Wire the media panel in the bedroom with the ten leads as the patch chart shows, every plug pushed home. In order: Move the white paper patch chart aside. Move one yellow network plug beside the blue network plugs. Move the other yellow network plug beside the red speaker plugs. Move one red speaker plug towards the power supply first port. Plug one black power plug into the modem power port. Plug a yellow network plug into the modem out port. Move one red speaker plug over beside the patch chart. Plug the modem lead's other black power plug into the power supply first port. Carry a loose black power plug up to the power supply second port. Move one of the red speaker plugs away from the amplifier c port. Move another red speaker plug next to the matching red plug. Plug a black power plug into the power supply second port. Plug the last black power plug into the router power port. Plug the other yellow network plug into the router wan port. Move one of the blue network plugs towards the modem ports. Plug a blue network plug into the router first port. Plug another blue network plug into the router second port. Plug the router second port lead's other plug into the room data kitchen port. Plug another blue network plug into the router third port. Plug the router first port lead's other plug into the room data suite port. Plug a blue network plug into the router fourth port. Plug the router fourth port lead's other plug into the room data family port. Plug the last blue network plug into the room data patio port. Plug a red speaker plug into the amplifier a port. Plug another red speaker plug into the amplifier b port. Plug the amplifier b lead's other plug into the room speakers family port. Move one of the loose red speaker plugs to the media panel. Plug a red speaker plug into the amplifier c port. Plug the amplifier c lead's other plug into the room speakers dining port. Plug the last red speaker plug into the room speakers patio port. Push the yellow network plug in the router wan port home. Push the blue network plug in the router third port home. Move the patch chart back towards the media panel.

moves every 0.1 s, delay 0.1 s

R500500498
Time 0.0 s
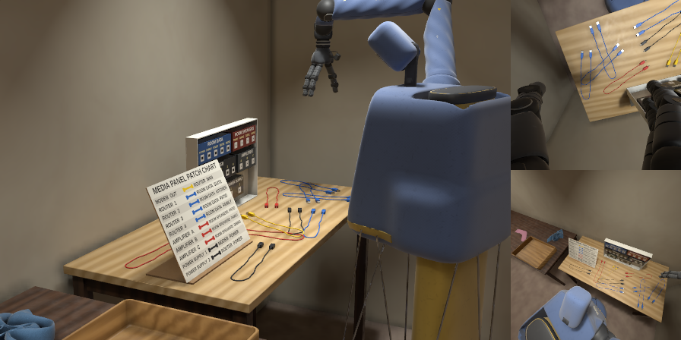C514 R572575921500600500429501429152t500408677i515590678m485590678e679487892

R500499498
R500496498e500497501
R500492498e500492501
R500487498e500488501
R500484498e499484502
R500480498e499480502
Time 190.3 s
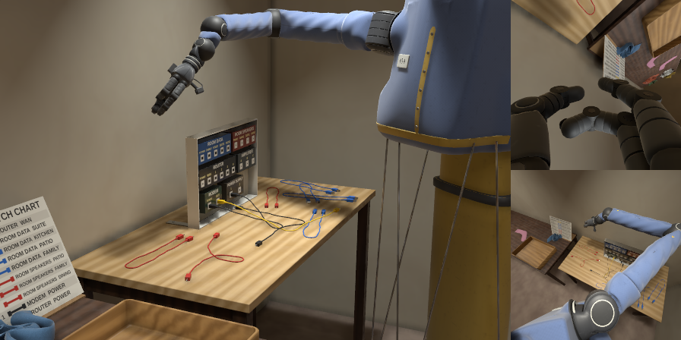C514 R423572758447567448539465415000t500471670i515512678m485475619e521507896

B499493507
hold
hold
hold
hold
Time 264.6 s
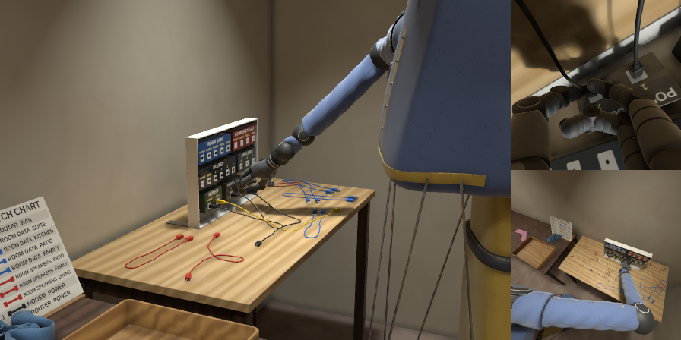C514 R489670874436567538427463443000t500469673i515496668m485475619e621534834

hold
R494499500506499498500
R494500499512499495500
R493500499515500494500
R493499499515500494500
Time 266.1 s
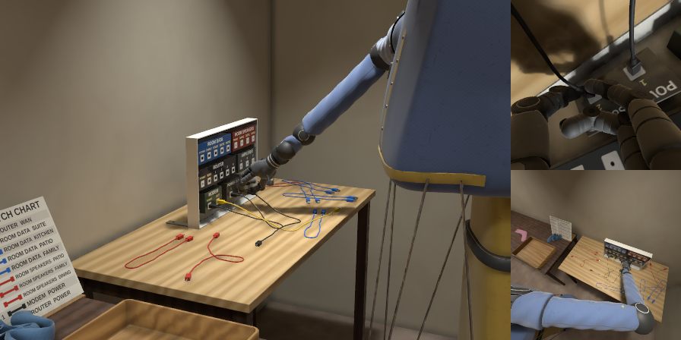C514 R488670874433567531429454447000t500468674i515493666m485475619e621534834

R494498501506499499500
R494498500511499496500
R494498500509500497500
R494498501504500499500
hold
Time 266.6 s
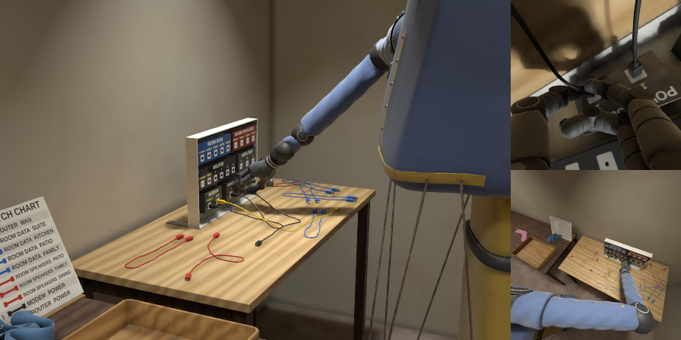C514 R488670874436567537427462443000t500467674i515492665m485475619e621535834

hold
R495498502495499504500
R495498502489499507500
R496497504486500509500
R495496505486500509500
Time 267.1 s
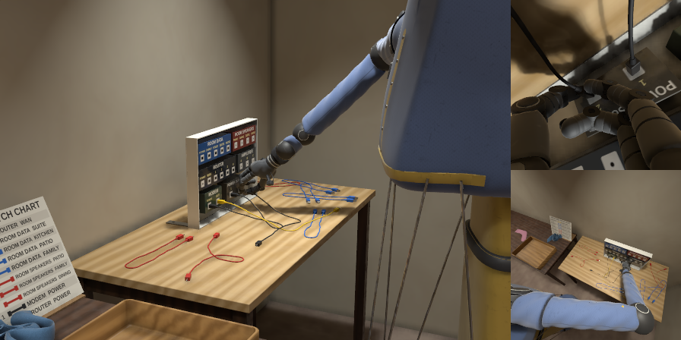C514 R488670874432567529430450449000t500467674i515492665m485475619e622534834

R495497505491499506500
R494498505498499503500
R493499503506499499500
R492500501512499495500
R492499500515499494500
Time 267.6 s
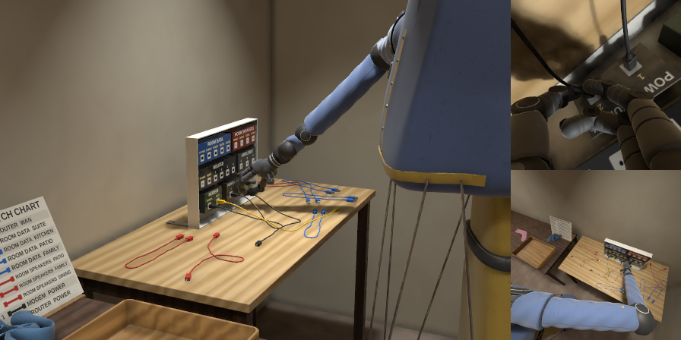C514 R487670874432567528430450449000t500466674i515491663m485475619e621534834

R492498500516500494500
R493499500516500493500
R493499499515500494500
R494498500510499496500
R495498501504499499500
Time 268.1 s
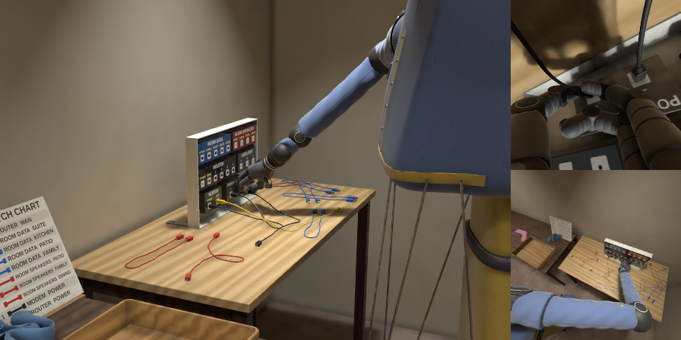C514 R487671874439566544426471440000t500465675i515489662m485475619e620537834

R495497502495500504500
R496496503490500507500
R496496503492499505500
hold
hold
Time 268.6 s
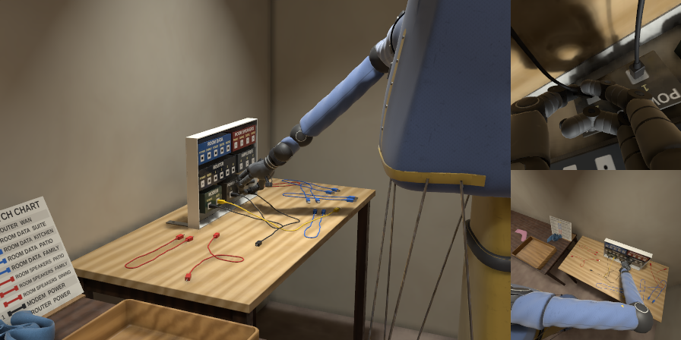C514 R487670874436567537427463443000t500465675i515488662m485475619e621536834

hold
R496497501
R498498501
R499498500
R499498500
R499498500
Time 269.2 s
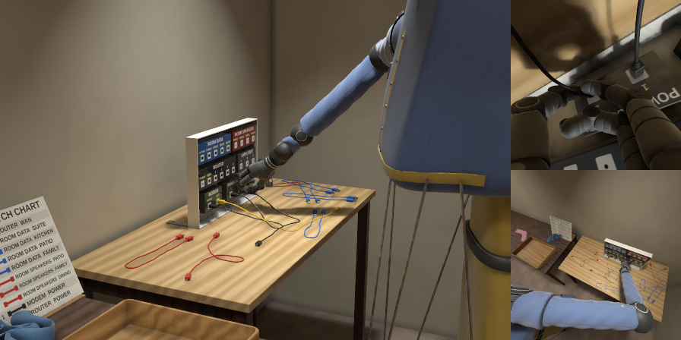C514 R487670874436567537427463443000t500465675i515489662m485475619e621535834

hold
hold
Rt500500499i500515511
Rt500500499i500523513
Rt500501500i500523513
Ri500525510
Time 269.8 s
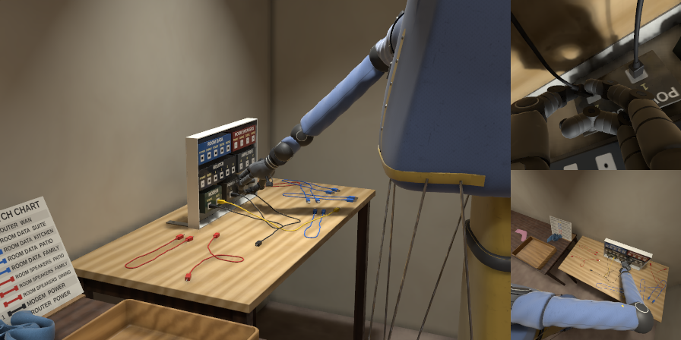C514 R487670875436567537427462442002t500465674i515504672m485475619e621535834

Rt500500501i500513507
Ri500509506
Ri500505505
R498500499i500504505
Ri500504505
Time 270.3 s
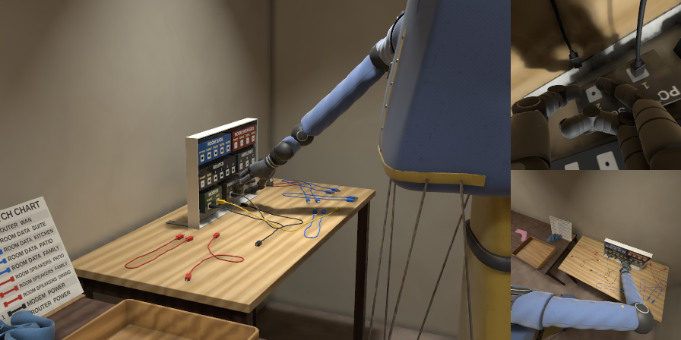C514 R488670875436567537428463442004t500465675i515508676m485475619e621535834

Ri500507505
Ri500513506
Ri500518506
hold
Ri500521506
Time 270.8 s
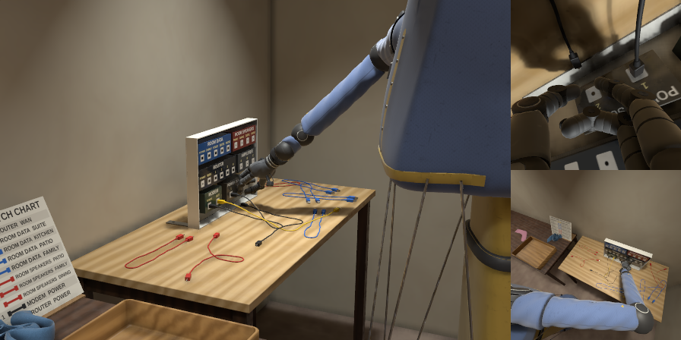C514 R488670874436567537428463442003t500465675i515507678m485475619e621535834

Ri500523506
Ri500524506
Ri500526507
hold
Ri500524506
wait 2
Ri500522506
Ri500521506
Ri500519506
Ri500518506
Ri500517506
R498499498i500517506
R502498498i500517506
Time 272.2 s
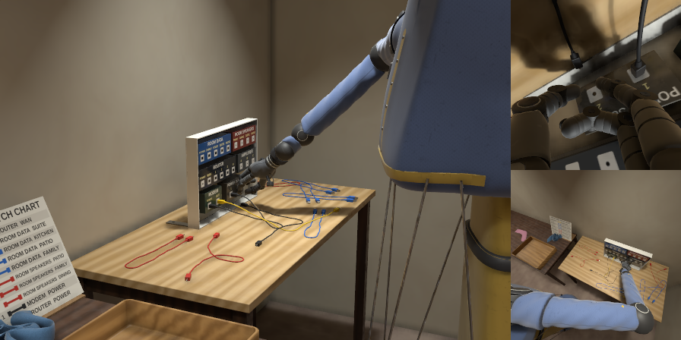C514 R488670874436567537428463442005t500465675i515509679m485475619e621534834

R504498497i500517506
R505498497i500515505
R505498497i500510503
R504498498i500502500
Ri500492496
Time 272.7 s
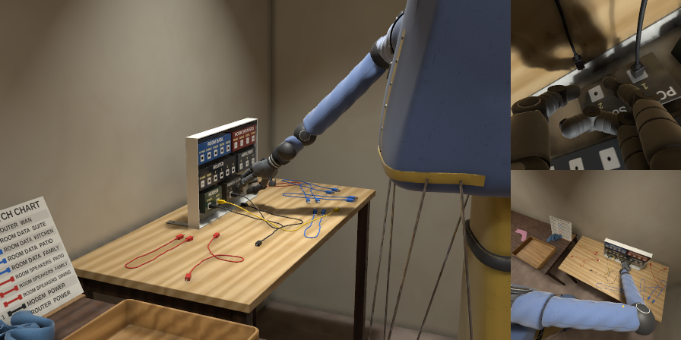C514 R490669874436567537428462442010t500465675i515520683m485475619e622532834

hold
hold
hold
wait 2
Rt500496497
Rt500504496
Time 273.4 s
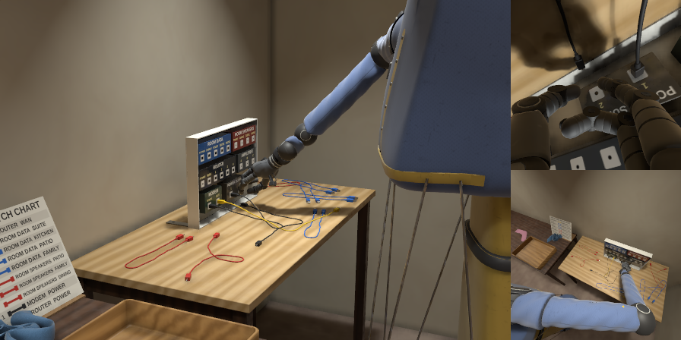C514 R490669874436567537428462442006t500465675i515511679m485475619e622532834

Rt500506496
Rt500508497
hold
Rt500502499
hold
